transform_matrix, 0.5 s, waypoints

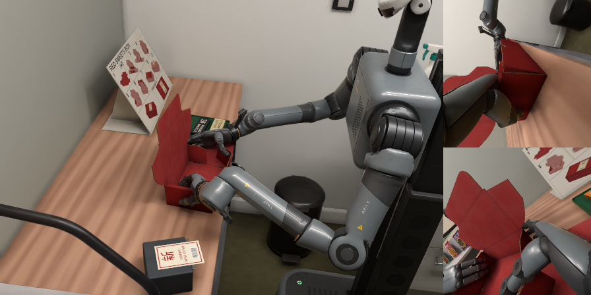R 568 -76 60, 12 97 -20, 99 -14 -8, 96, tips 19 -32 110, 31 125 111, 6 126 112, -20 125 109. L 591 138 34, 68 -12 -73, 6 99 -11, 8, tips 15 -37 122, 25 -61 123, 6 -62 124, -14 -62 121. Base. Camera 389 1146 931, 8 -82 -56, -99 -14 6
right matrix: 0.105 0.987 0.123 0.568 0.184 -0.141 0.973 -0.076 0.977 -0.079 -0.196 0.060; gripper: 0.096; thumb: 0.019 -0.032 0.110; index: 0.031 0.125 0.111; middle: 0.006 0.126 0.112; ring: -0.020 0.125 0.109
left matrix: -0.734 0.061 0.677 0.591 -0.027 0.992 -0.119 0.138 -0.679 -0.106 -0.726 0.034; gripper: 0.008; thumb: 0.015 -0.037 0.122; index: 0.025 -0.061 0.123; middle: 0.006 -0.062 0.124; ring: -0.014 -0.062 0.121
base: 0.000 0.000 0.000

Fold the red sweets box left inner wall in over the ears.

right matrix: 0.095 0.987 0.126 0.568 0.181 -0.142 0.973 -0.076 0.979 -0.069 -0.193 0.058; thumb: 0.014 -0.032 0.109
left matrix: -0.772 0.054 0.634 0.592 -0.096 0.975 -0.201 0.140 -0.629 -0.216 -0.747 0.033; gripper: 0.000; thumb: 0.024 -0.067 0.107; index: 0.024 -0.047 0.117; middle: 0.006 -0.048 0.118; ring: -0.014 -0.055 0.119
